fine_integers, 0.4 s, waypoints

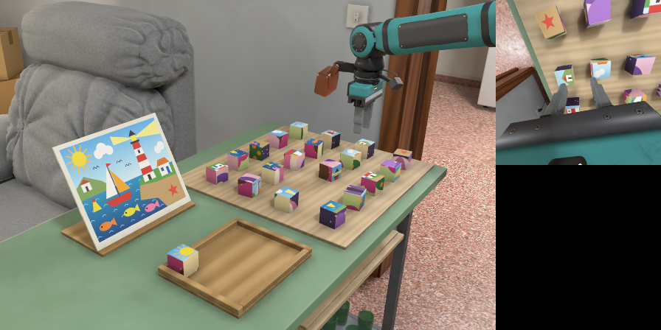R 665 -178 104, 0 1 -100, -5 100 1, 43. Camera 114 1014 577, 56 -72 -42, -79 -62 1
66454,-17789,10413,862,-31399,-124,4295

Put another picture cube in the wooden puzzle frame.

66432,-21274,8705,-374,-31405,-3,4295
